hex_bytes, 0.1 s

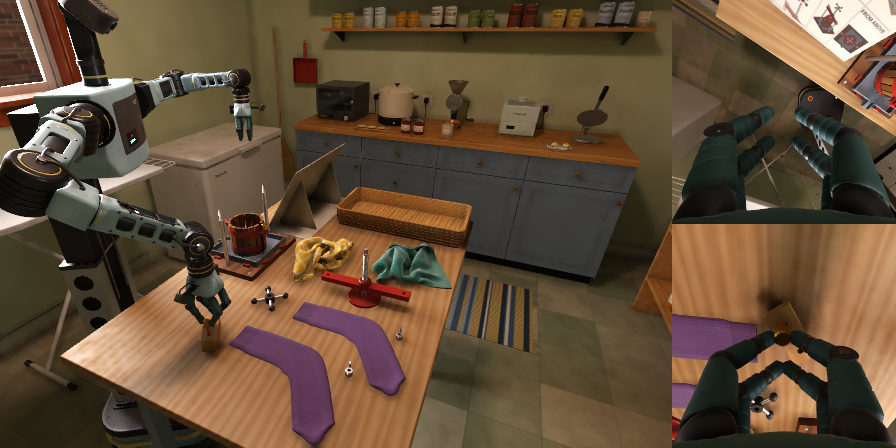R -317 643 728, 0 100 0, -95 0 32, 12, tips 18 -15 131, 19 13 131, -19 5 128, -19 -7 128. L -369 396 1520, -1 100 0, 11 0 -99, 20, tips 18 18 131, 19 -18 131, -19 -18 131, -19 18 131. Base. Camera 725, 0 47 88, 100 0 0

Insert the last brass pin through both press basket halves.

7BC8296FD7FF80075FFEB800800800800800800800800800800800800800800800800800800D0C800800800800800800800800800800800800800800800
